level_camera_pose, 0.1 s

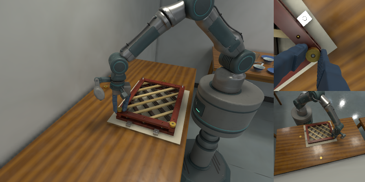R -94 504 581, -8 100 -2, -97 -8 -23, 26. Base. Camera 576, 1 56 83, 100 -2 0
R476626395492600498403492477026 B500500500

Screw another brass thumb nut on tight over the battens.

R476626397491600503403491524017
